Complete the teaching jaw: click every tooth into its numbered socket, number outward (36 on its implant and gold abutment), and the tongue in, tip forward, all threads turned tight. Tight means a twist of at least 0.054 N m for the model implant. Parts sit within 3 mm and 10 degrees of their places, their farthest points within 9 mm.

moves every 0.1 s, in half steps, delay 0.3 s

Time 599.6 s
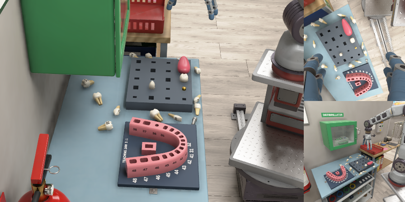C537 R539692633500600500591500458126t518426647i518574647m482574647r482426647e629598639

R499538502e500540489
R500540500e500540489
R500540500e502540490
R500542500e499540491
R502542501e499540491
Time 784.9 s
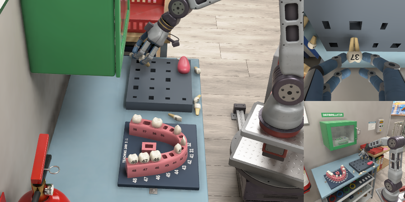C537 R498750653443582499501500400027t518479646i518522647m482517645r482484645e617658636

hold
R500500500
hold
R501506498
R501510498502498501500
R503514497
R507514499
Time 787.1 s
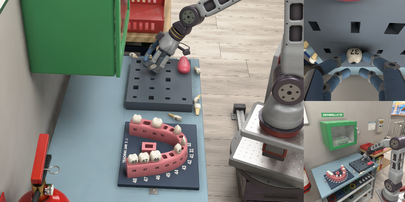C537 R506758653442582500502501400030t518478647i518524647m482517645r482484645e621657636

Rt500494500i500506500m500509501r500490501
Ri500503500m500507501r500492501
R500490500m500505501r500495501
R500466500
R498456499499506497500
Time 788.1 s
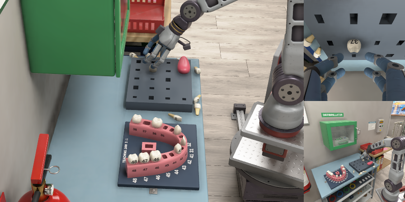C537 R506751653445583503493499400043t518471647i518530647m482529647r482471647e623657635

R498496504497564486500
R500494504500572489500
R502494505505578493500
R504494502510584498500
R504494500514590502500
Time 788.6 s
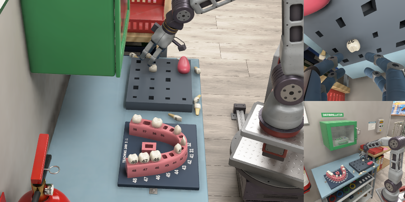C537 R506750655463590524445499417043t518471647i518530647m482529647r482471647e615658634

R505492498521590507500
R506492496526584511500
R506502496523562512500
R503516497514534508500
R503518499507516505500
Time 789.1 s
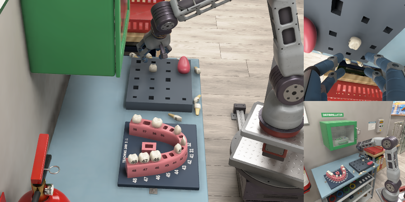C537 R508748656494584553402505481043t518471647i518530647m482529647r482471647e599662629

hold
R500502500
hold
hold
R500508500500502500500
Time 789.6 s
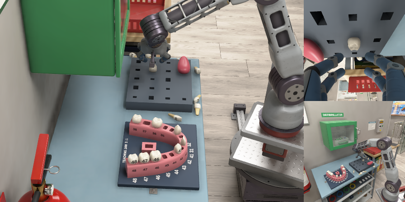C537 R509750655503579562400500505043t518471647i518530647m482529647r482471647e594664627

R500518500498506499500
R500526500499506497500
R500526500500504500500t500501500i500498500m500499500r500501500
R500526500t500504500i500495500m500496500r500504500
R500524500500500500500t500508500i500492500m500492500r500508500
R500518500t500510500m500490500r500510500
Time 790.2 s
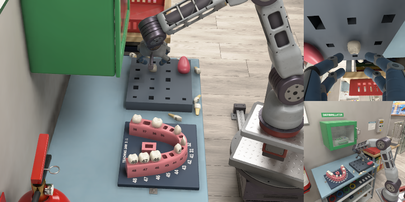C537 R509754655506579561400501508043t518471647i518530647m482529647r482471647e591665627

R500508500t500505500i500494500m500495500r500505500
Rt500504500i500495500m500495500r500505500
Rt500503499i500494498m500496499r500504499
Rt500505498i500492497m500494498r500506498
Rt500507498i500490497m500493498r500507498
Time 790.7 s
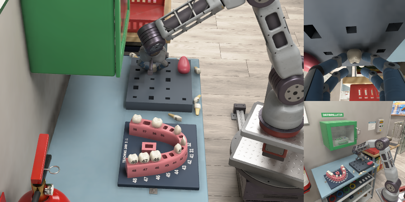C537 R509758655506579561400500509027t518479647i518522647m482520647r482480647e590666627

hold
R500484500t500507498
R500462500i500490497m500498499r500502499
R500444500t500507498
R498438499
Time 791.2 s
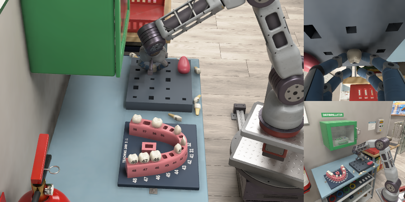C537 R509758655506579561400501509025t518480647i518521647m482513645r482488645e590666627

R497442475496488498500
R494454441491474496500
R491466412486460496500
R489476396484452496500
R489484387486446496500
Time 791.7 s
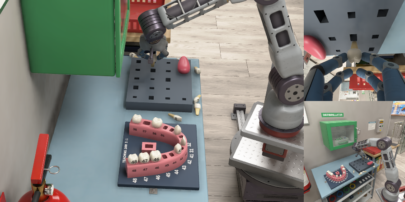C537 R509744652502580560400501502025t518481647i518521647m482511644r482489644e597663627

R488492382487444499500
R488498382491444501500
R488504382495444502500
R489506381496444505500
R492504380497444507500
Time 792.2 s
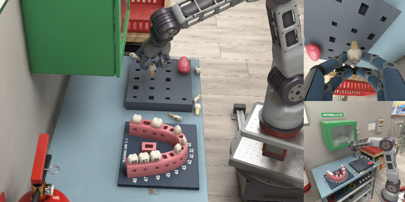C537 R505739622480587545410502457025t518481647i518521647m482511644r482489644e605661622

R492504380501444509500
R492504380504446510500
R491504386508450512500
R494504396508454512500
R495512424507466509500
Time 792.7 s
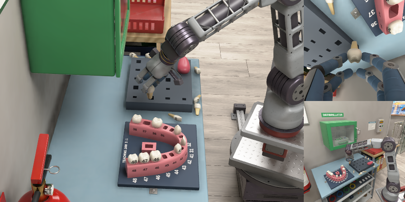C537 R502740589456585528443498418025t518481647i518521647m482511644r482489644e609660617

R498522458504480506500
R500520485
hold
R500502500
hold
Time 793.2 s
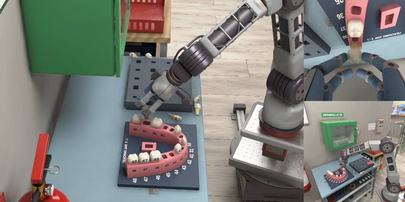C537 R501743569442579517471500404025t518481647i518521647m482511644r482489644e608662612

Rt500508498i500488497m500499500r500501500
R499500502496500498500t500517493i500475490m500486494r500514494
R499502502493498497500t500529486i500460478m500471483r500529483
R499510502t500535479i500452468m500466475r500534475
R499520502t500534480m500469477r500531477
R500526500499500497500t500535480i500451467m500468477r500532477
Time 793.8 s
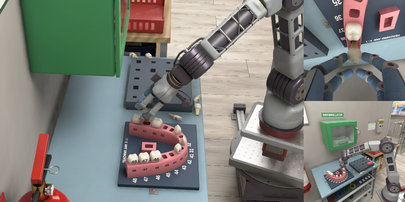C537 R501744569442580516471498404023t518481647i518520647m482506642r482494642e608661613

R500526500i500450467
R500526500500500500500
R500526500
R500522500
R500518500
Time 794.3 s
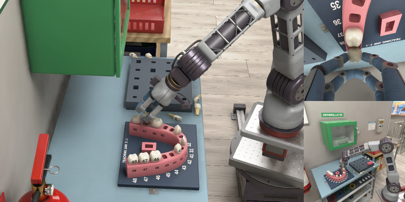C537 R501750569444581514472497404021t518483646i518520647m482505641r482496641e606662612

R501518498
R501524498
R500526500
R498530499
R498530499
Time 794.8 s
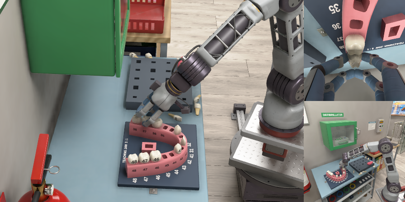C537 R501753569443581514472497404021t517483646i518520647m482505641r482496641e605662611

hold
hold
R498516499t501524489i500464482m500478487r500522487
R498504499t500506498i500490498m500494498r500506498
R498500499t500499500i500500501m500499500r500501500
R498498499i500501500m500500499r500500499
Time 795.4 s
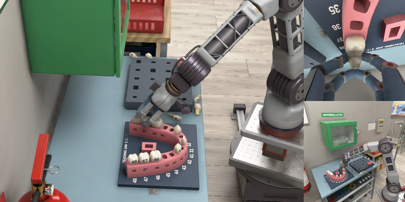C537 R501753569443581513472496404021t517483646i518520647m482505641r482495641e605662611

R500498500t500500499m500500499r500500499
Rt500500499i500501499m500500499r500500499
Rt500497500i500503500m500502500r500498500
Rt501492500i500507499m500512502r500488502
Rt501492501i500505500m500515504r500484504
R500490500t501496501i500502500m500515504r500485504
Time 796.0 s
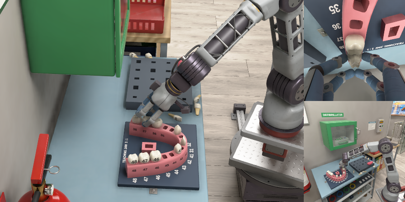C537 R501753569443581514472497404027t517480646i518523647m482507642r482493642e605662611

R500470500r500490503
R499456513500502500500t501499500i500501500m500508501r500493501
R498460547500504496500t500495500i500505500m500509501r500491501
R497472581499506493500t500492500i500508500m500511500r500489500
R497482605497510492500t500490500i500510500m500511500r500488500
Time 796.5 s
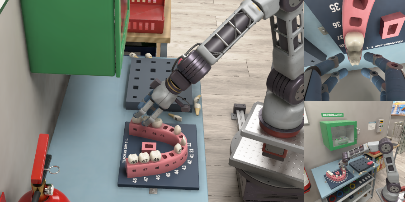C537 R501749569443581514472497404039t518473647i518527647m482524646r482476646e607661613

R497490616498510490500t500489500i500511500m500512500r500488500
R497494622498510490500t500489500i500512500m500512500r500488500
R497500622498512490500t500489500i500512500m500512500r500488500
R496502620499512491500t500489500i500512500m500512500r500488500
R496510620499512491500t500489500i500512500m500512500r500488500
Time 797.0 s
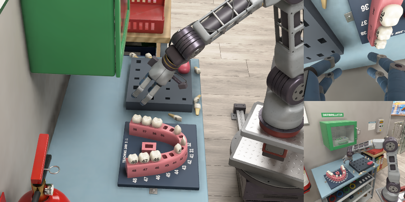C537 R500743594450585516465497406063t518460647i518539647m482540647r482460647e613659623

R497522618499512491500t500489500i500512500m500512500r500488500
R497534611499510491500t500489500i500512500m500511500r500489500
R497546596500508494500i500508499
R499552575500508494500
R499548543
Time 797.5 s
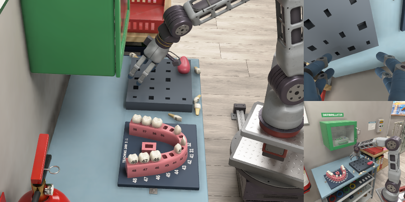C537 R499746626459589518455498411099t518442647i518557647m482558647r482442647e612659630

R499536519t500499500
R500518506
hold
hold
R500510500
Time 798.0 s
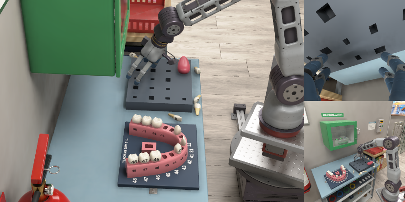C537 R499758640463591520452500412111t518436647i518563646m482563647r482437647e607660631

R499520502
R497524501
R497520501
R500514500
R500504500
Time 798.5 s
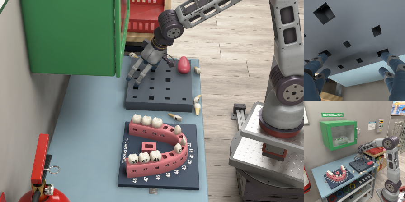C537 R499760640463591520452500412112t518436647i518564646m482563647r482437647e605660631

R496500500
R490500502
R482500506
R475500507
R466500508t500501500
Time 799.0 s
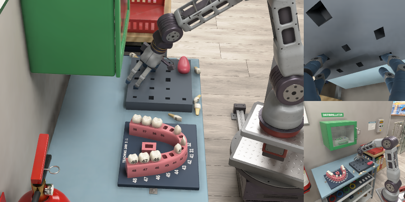C537 R498763640463591520452500412111t518436647i518563646m482563647r482437647e604661631

R459500511t499502500i500503500
R456500512
R456500512t497505501i500505500
R456500512i500506499
R456500512t496506501i500507499
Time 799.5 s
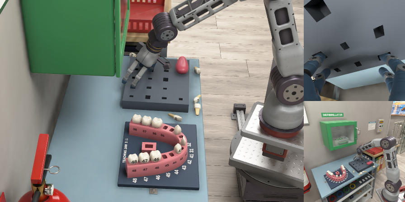C537 R493763642465591520452500412111t521433646i518560647m482563647r482437647e598662632

R456498512t496507502i500508499
R457498510502500505500t496507502i500509499
R469498507t496507502
Rt496506501i500509498
R493500501
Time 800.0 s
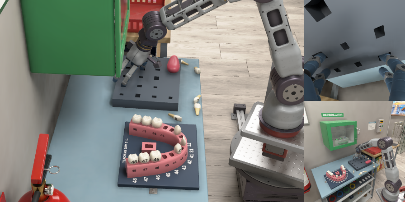C537 R485763644465592520451500413111t520435646i518561647m482563647r482437647e591665632

R498500499
Ri500506498
hold
Rt499503501i500501499
Ri500500499
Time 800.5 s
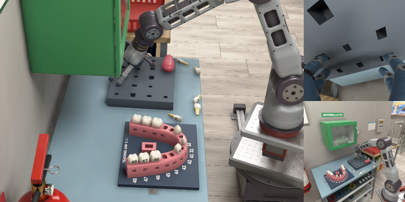C537 R483763645464591521450500413114t517438647i518568646m482563647r482437647e591665632

Rt500502501i500499500
R498486499t500500501m500503500r500498500
R498464499t501499500i500497501
R512450503t501502499i500494501m500498499r500502499
R544450510t501505499i500491501m500492499r500506499
R576456516500502500500t501508500i500489501m500489500r500509500
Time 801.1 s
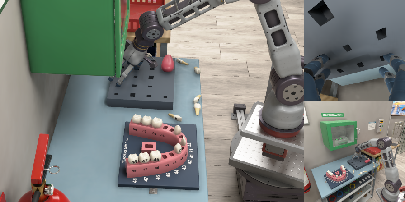C537 R483761644463591521451500413115t517438648i518568645m482564647r482436647e592665632

R602462521503510499500t501509500i500488500m500489500r500510500
R616470524504520500500i500488500m500489500r500511500
R621478527507532499500t500505500i500488500m500489500r500512500
R626486526511544500500t500504500i500489500m500489500r500512500
R626494524514554504500t500506500i500489500m500489500r500512500
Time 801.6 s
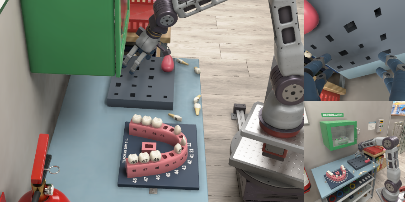C537 R500749648464590523447501415091t518447647i518554647m482553647r482446647e614658633

R626502524517558507500t500507500i500488500m500488500r500511500
R626512524521560511500t500508500i500488500m500488500r500511500
R617528521522556516500t500508500i500488500m500488500r500512500
R597552517519550517500t500509500i500495500m500495500r500505500
R569564511516538513500t500510500i500495500m500495500r500505500
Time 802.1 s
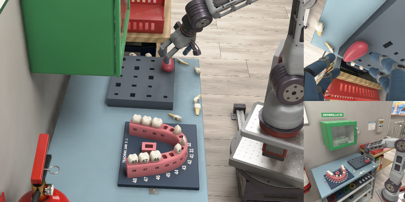C537 R534747656476585547416505447065t518456647i518537647m482536647r482463647e638656633

R536560506510522506500t500511500i500497500r500503500
R514542502504510502500t500506499i500489498m500489498r500511498
R504520500t500523492i500465486m500466486r500535486
Rt500502500i500501500m500501500r500499500
Ri500510503r500490503
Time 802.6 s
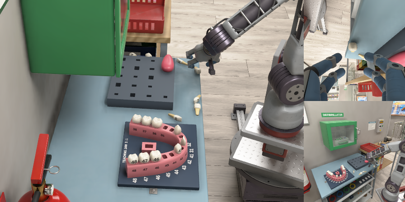C537 R554760660485574565402500478041t518470647i518527647m482527647r482473647e636656633

Rt500491504
Rt500497501
hold
hold
hold
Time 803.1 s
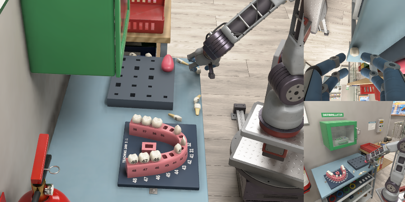C537 R554761660486574565402500479035t518474647i518525646m482524646r482475647e636656633

R499508508500498500500
R496516516500496500500
R495520517
R495520517t500502500i500498500m500499500r500502500
R497520518t500505500i500495500m500496500r500506500
R498518516t500508500i500491500m500492500r500509500
